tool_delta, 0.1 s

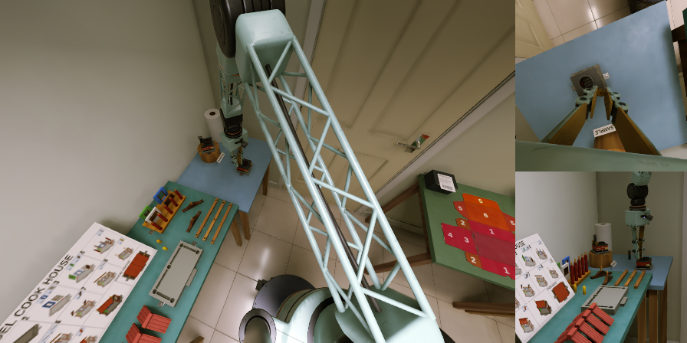R -119 856 666, 0 100 0, -76 0 -65, 18. Camera 944, 0 82 57, 100 0 0

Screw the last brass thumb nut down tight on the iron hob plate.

R500500500500500512492
